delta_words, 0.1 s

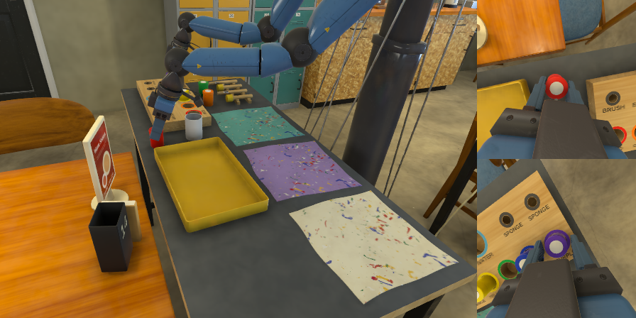R -263 445 1316, -34 94 -1, -3 0 100, 55. L -223 460 839, -34 94 -2, -4 0 100, 41. Base. Camera 509, 3 54 84, 100 -5 0

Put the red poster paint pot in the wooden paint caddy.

R up 4 tipaway 0 L up 3 close 5 B500500500
